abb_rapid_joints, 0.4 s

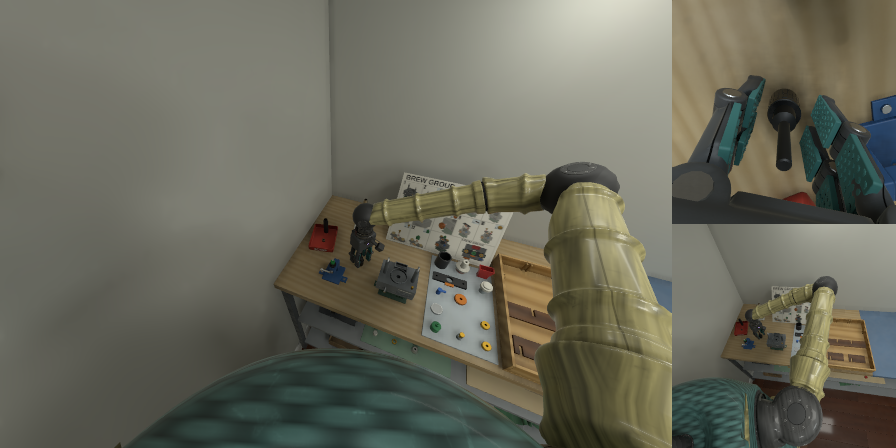R joints 94 32 60 108 -96 -63 -141, 662 -69 923, 0 0 -100, -60 80 0, 44. Torso joints 812. Base. Head 3 46. Camera 131 3 1662, 69 3 -72, 5 -100 0
MoveAbsJ [94.3,32.3,60.3,108.4,-95.6,-63.1,-140.7], vmax, fine, tool0;
g_MoveTo 44.1;
Set_torso [812.4];
Set_base [0.0,0.0,0.0];
Set_head [2.8,45.9];

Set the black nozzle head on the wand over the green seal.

MoveAbsJ [93.4,31.8,59.4,107.8,-96.8,-61.8,-140.2], vmax, fine, tool0;
Set_torso [808.7];
Set_base [0.1,0.0,0.0];
